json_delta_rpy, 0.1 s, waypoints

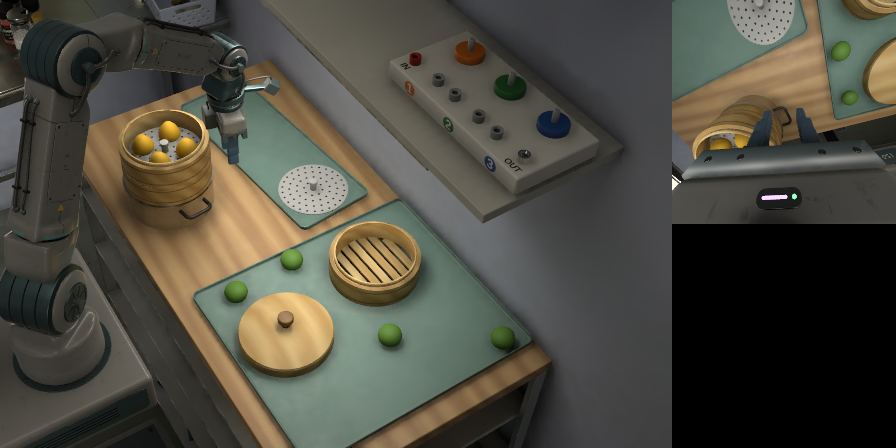R 496 201 207, 0 1 -100, -22 -98 -1, 34. Base. Camera -54 -1014 1442, 37 56 -74, 85 -53 2

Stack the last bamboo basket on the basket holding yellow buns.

{"arm": {"position": {"x": 31.7, "y": -43.5, "z": -20.0}, "rotation": {"roll": 0.0, "pitch": 0.0, "yaw": 8.0}}, "base": {"forward": 0.3, "left": 0.0, "turn_left": -0.1}}
